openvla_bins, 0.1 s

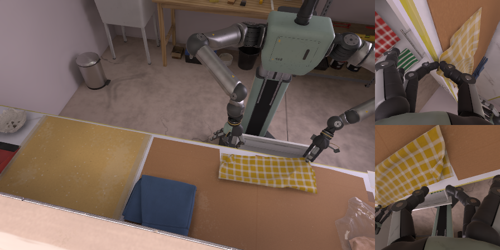R 224 95 1176, 6 72 69, -88 -29 38, 34, tips 0 -27 145, 23 103 129, 0 25 146, -23 102 130. L 657 187 1271, -48 84 25, -48 -1 -88, 0, tips 0 12 144, 23 -80 144, 0 -3 143, -23 -80 144. Base. Camera 1979, 1 -61 -79

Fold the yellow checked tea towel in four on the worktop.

128 128 128 128 128 128 69 128 128 128 128 128 128 128 128 128 128 128 128 128 126 126 128 128 128 0 128 129 129 128 126 127 128 126 129 128 125 127 128 128 128
